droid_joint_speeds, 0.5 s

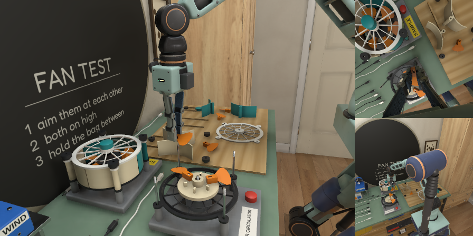R joints -6 36 27 87 -20 59 52, 543 219 182, 5 -1 -100, -24 -97 0, 13. Torso joints 354. Base. Camera 321 748 442, 35 -87 -36, -94 -35 -6

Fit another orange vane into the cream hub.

[-0.40, -0.17, -0.07, 0.38, 0.05, -0.22, 0.84, 1.00, -0.002, 0.000, 0.000, 0.000]
